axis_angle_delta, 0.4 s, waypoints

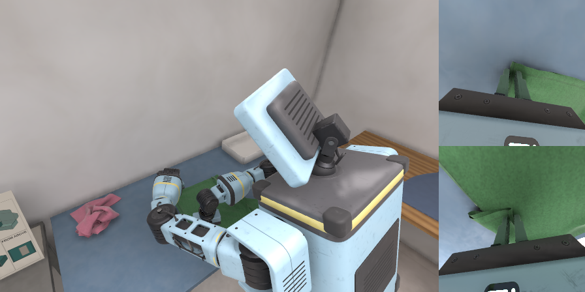R 386 175 18, 0 4 -100, -39 -92 -4, 12. L 663 193 16, 28 -8 -96, -1 -100 8, 13. Base. Camera -112 508 911, 64 -51 -57, -61 -79 2

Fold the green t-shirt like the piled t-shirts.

right position: 0.3 0.3 0.0; rotation: 0.95 0.28 -0.11 0.6; gripper: 0.4
left position: 0.0 -0.5 -0.2; gripper: 0.3
